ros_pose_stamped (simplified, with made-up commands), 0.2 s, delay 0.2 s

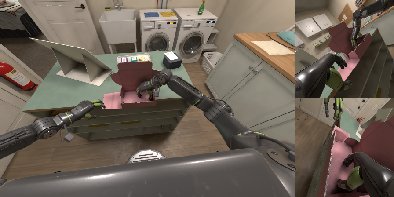R 480 -30 867, 1 0 -100, 39 92 0, 50, tips 15 14 125, 23 80 125, 6 79 125, -10 41 66, -21 40 59. L 383 234 902, 32 -35 -88, -67 57 -47, 46, tips 15 -16 124, 23 -77 125, 6 -77 125, -9 -40 66, -21 -39 59. Base. Head -6 55. Camera 89 -7 1403, 57 -6 -82, -11 -99 0
right_pose: {position: {x: 0.4798, y: -0.0305, z: 0.8674}, orientation: {x: 0.199, y: 0.980, z: 0.000, w: 0.003}}
right_gripper: {position: 0.0503}
right_thumb: {thumb_x: 0.0147, thumb_y: 0.0141, thumb_z: 0.1245}
right_index: {index_x: 0.0232, index_y: 0.0797, index_z: 0.1255}
right_middle: {middle_x: 0.0063, middle_y: 0.0792, middle_z: 0.1253}
right_ring: {ring_x: -0.0097, ring_y: 0.0406, ring_z: 0.0661}
right_little: {little_x: -0.0210, little_y: 0.0396, little_z: 0.0592}
left_pose: {position: {x: 0.3827, y: 0.2341, z: 0.9019}, orientation: {x: -0.403, y: 0.882, z: -0.233, w: 0.078}}
left_gripper: {position: 0.0456}
left_thumb: {thumb_x: 0.0149, thumb_y: -0.0163, thumb_z: 0.1243}
left_index: {index_x: 0.0233, index_y: -0.0767, index_z: 0.1254}
left_middle: {middle_x: 0.0064, middle_y: -0.0770, middle_z: 0.1255}
left_ring: {ring_x: -0.0095, ring_y: -0.0401, ring_z: 0.0660}
left_little: {little_x: -0.0212, little_y: -0.0392, little_z: 0.0593}
base: {forward: 0.0000, left: 0.0000, turn_left: 0.000}
head: {pan: -0.110, tilt: 0.959}

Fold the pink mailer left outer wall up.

right_pose: {position: {x: 0.4779, y: -0.0315, z: 0.8524}, orientation: {x: 0.200, y: 0.980, z: -0.006, w: -0.002}}
right_gripper: {position: 0.0514}
right_thumb: {thumb_x: 0.0148, thumb_y: 0.0162, thumb_z: 0.1243}
right_index: {index_x: 0.0227, index_y: 0.0838, index_z: 0.1251}
right_middle: {middle_x: 0.0062, middle_y: 0.0821, middle_z: 0.1269}
right_ring: {ring_x: -0.0098, ring_y: 0.0407, ring_z: 0.0660}
right_little: {little_x: -0.0207, little_y: 0.0396, little_z: 0.0592}
left_pose: {position: {x: 0.3601, y: 0.2436, z: 0.8510}, orientation: {x: -0.340, y: 0.873, z: -0.327, w: 0.124}}
left_gripper: {position: 0.0457}
left_thumb: {thumb_x: 0.0154, thumb_y: -0.0167, thumb_z: 0.1244}
left_index: {index_x: 0.0233, index_y: -0.0769, index_z: 0.1255}
left_middle: {middle_x: 0.0062, middle_y: -0.0774, middle_z: 0.1259}
left_ring: {ring_x: -0.0095, ring_y: -0.0401, ring_z: 0.0662}
left_little: {little_x: -0.0209, little_y: -0.0393, little_z: 0.0598}
base: {forward: 0.0001, left: 0.0002, turn_left: 0.000}
